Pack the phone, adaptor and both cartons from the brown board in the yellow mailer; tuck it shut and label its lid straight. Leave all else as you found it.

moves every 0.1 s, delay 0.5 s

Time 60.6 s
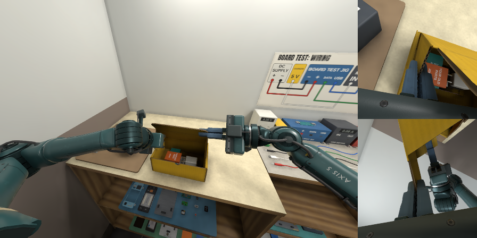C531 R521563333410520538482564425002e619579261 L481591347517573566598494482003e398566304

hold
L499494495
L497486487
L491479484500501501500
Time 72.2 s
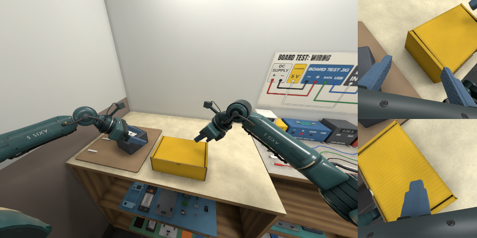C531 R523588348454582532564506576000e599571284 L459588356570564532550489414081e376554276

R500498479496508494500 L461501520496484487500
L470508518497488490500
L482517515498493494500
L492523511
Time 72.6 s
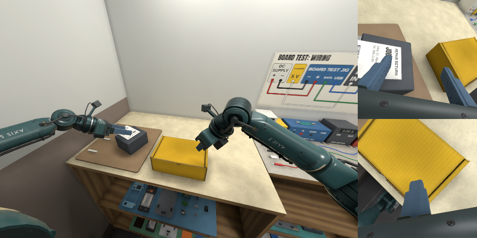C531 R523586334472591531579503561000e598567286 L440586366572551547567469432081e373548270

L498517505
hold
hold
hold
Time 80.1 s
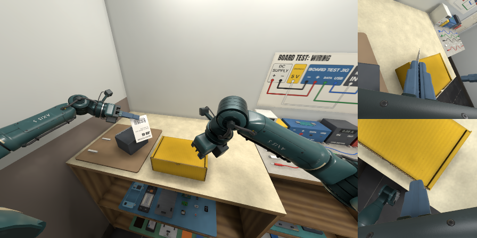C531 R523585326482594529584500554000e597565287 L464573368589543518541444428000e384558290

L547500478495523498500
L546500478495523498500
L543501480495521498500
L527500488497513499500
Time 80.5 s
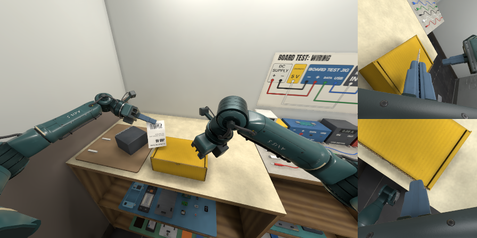C531 R523585326482594529584500554000e597565287 L484574358590540484513438423000e396563303

L509500496
hold
L499500500500500500500
hold
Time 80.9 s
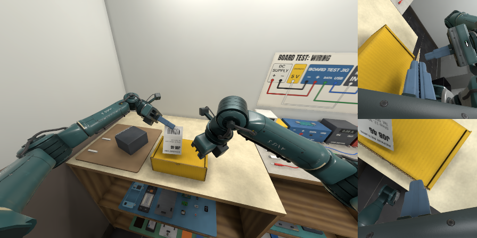C531 R523585326482594529584500554000e597565287 L504574349580535452486432428000e415566315

L500500500
hold
hold
L500501500
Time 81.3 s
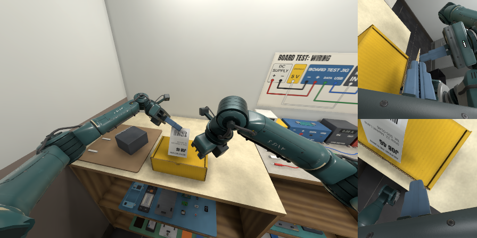C531 R523585326482594529584500554000e597565287 L506574348578534448483432429000e418566317

hold
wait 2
L501509499
L503518499
L504519505
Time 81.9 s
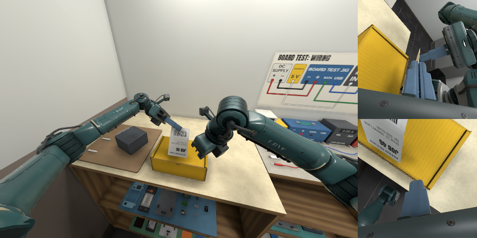C531 R523585326482594529584500554000e597565287 L506574348578534448483432429000e418566316

R498501502500499500500 L504515512
R489505510501496501500 L504515514
R478510518502492502500 L503516514
R474513523502489502500 L503518512
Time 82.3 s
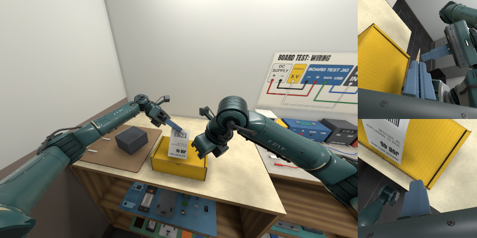C531 R523585326482594529584500554000e597565287 L506577347578534448483432429000e419568316

R473513523503489503500 L502519510
R473512523503489503500 L502521507
R474512522503490502500 L501520505
R480512518502492502500 L500513502
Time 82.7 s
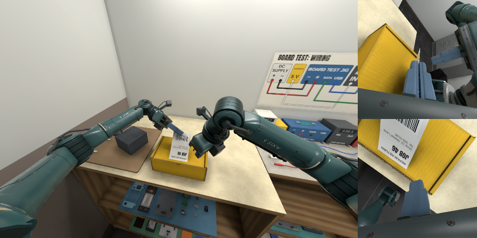C531 R518587331479593529581500559000e593566289 L508584353578534448483432429000e425569318

R487512512502494502500
R494511505 L500500500
R498511501
R500507500
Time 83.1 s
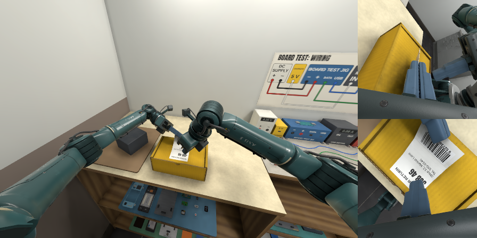C531 R507593340471592528571500571000e585567292 L509593356578534448483432429000e430572319

hold
hold
L500499499500500500514
L500498499
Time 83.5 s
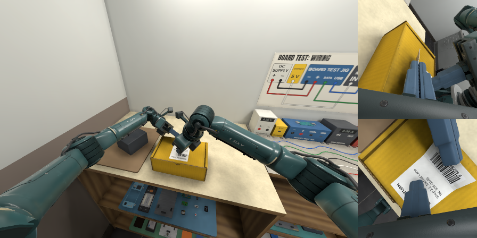C531 R503597344468591528567500575000e583570292 L509594356578534448483432429000e430572319

L500498499
L498498500
L492496504
L486494509500500500540
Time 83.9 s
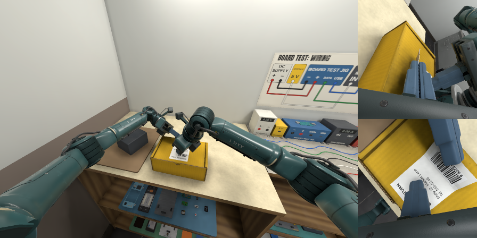C531 R503597344468590529567500575000e583570292 L509594356578534448483432429003e430572319

L481492511500500500540
L478490511500501500537
L469486512
R500503501 L460482511500500500500
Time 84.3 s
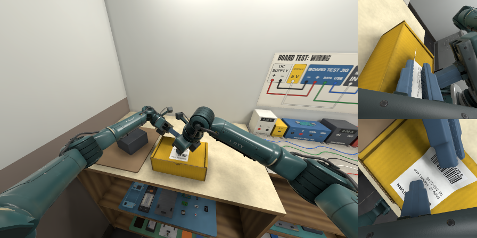C530 R503597344468590529567500575000e583570292 L507592356578535448483432429014e429571319

R501498502 L455480508501499501500
R501493505 L455479505502498502500
R503492513 L458478500506496506500
R505495519 L460478495510494509500e454482482
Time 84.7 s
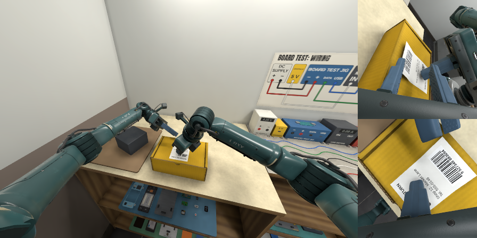C530 R503597344468590529567500575000e583570292 L497588361578535448482432429050e428567320

R505499520 L462479491512492511500
R504502517 L465481491511492511500
R502506510 L478487494507496507500
R501509504 L493495498503499502500
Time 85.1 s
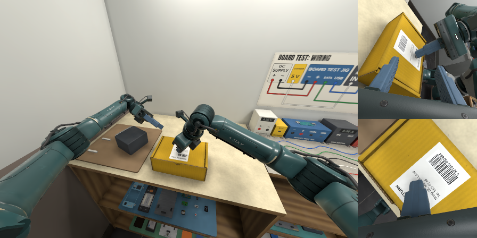C531 R504595346468591528567500575000e582568293 L479579364578540452488434425060e417562317

R501508501
R501502501 L500501500
R501497503
R502491507
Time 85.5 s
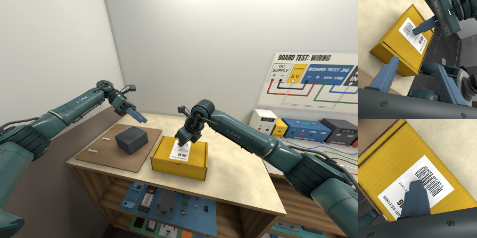C530 R506596353468591528567500575000e580567294 L465571361575557467504446416060e401555309

R503492514
R505498518
R504506514
R501509506
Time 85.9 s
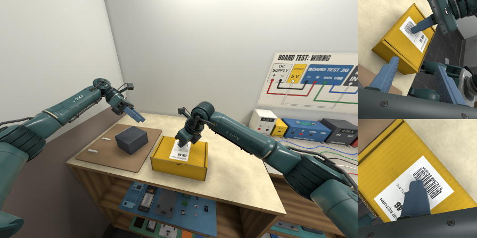C531 R506597354468591528567500574000e580567294 L465571360575557468504447415060e400555308

R500507501
hold
R500503500
hold
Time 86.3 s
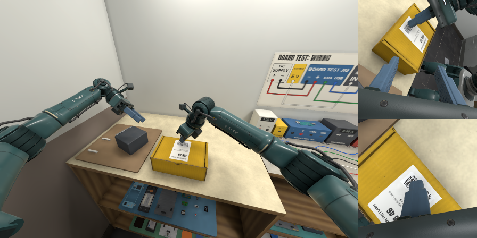C531 R508596360468591528567500575000e578565295 L465571360575557467504447416060e400555308

R500501500
R502490499
R505477496500500500540
R516473486500500500540
R528479476500500500540
R536483470500500500540
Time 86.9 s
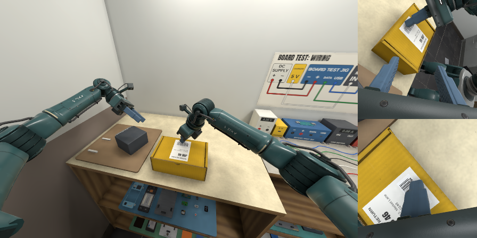C531 R508597360468590528567500575000e578566295 L465571360575557467504447416060e400555308

R539484468499500500540
R540485466499500500533
R540485466
R540485466
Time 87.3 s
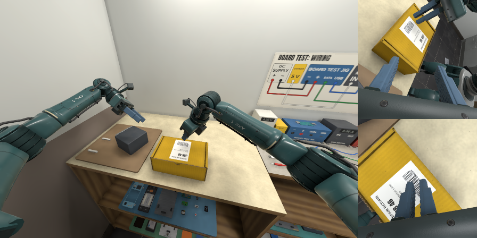C531 R514588354468590529567500574018e586563293 L465571360575557467504447416060e400555308

R538486468
R524491480
R509497493
hold
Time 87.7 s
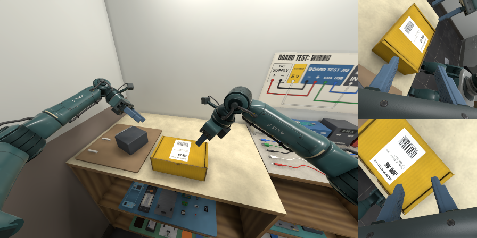C531 R530581340468590529567500574054e603562284 L465571360575557467504447416060e400555308

hold
hold
hold
hold
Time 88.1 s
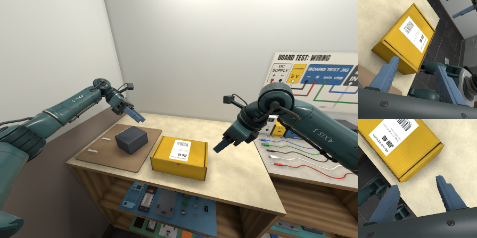C531 R541577331468590529567500574060e612562277 L465571360575557467504447416060e400555308

hold
hold
hold
hold
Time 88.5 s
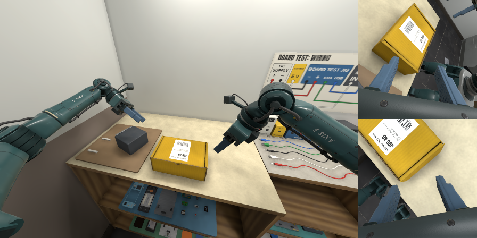C531 R541577331468591528567500574060e612561277 L465571360575557467504447416060e400555308

hold
hold
hold
hold
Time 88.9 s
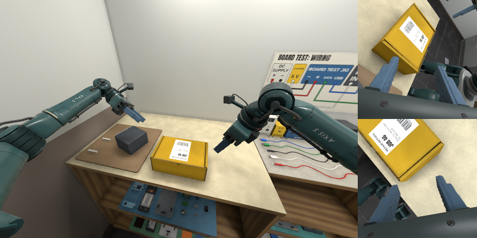C531 R541577331468591528567500574060e612561277 L465571360575557467504447416060e400555308

done
